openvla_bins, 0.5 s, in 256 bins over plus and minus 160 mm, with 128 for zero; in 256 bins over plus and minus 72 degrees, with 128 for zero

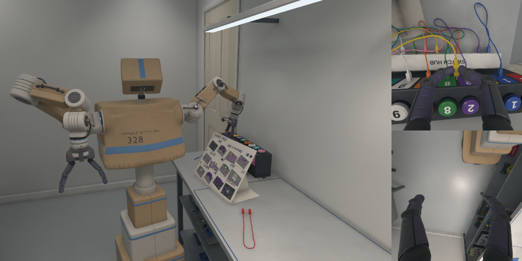R -405 196 960, 0 97 25, 89 -12 44, 126, tips 0 -74 146, 0 74 147. L 226 52 1856, -23 94 26, -32 -32 89, 3, tips 0 10 144, 0 -10 145. Base. Camera 699, 0 -97 -25

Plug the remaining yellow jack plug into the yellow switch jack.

128 128 128 128 128 128 255 128 128 128 128 128 128 108 139 191 124 134 113 0 128 128 128 128 128 128 128 128 128
